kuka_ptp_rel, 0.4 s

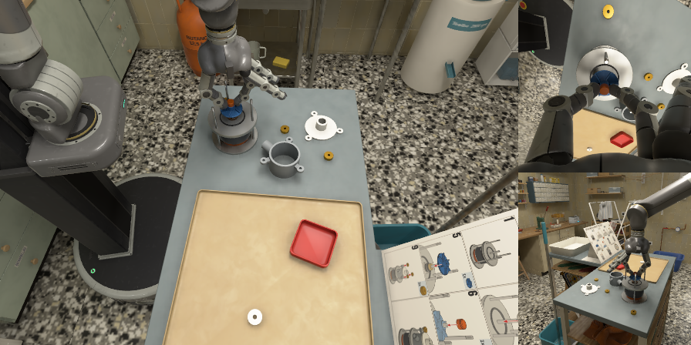R joints 8 2 4 118 -20 70 -30, 473 -33 1006, 0 0 -100, 99 11 0, 13, tips 0 -20 176, 30 124 158, 0 16 178, -30 124 158. Torso joints 676. Camera 476 -603 1563, 6 53 -85, 99 -14 -2

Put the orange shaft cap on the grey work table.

PTP_REL {A1 0.01, A2 -0.18, A3 -0.01, A4 -0.16, A5 -0.13, A6 0.42, A7 -0.17}
GRIP(0.0)
SET_thumb({thumb_x 0.0, thumb_y 24.6, thumb_z -18.1})
SET_index({index_x 0.0, index_y -11.9, index_z 9.7})
SET_middle({middle_x 0.0, middle_y -33.1, middle_z -30.1})
SET_ring({ring_x 0.0, ring_y -12.0, ring_z 9.2})
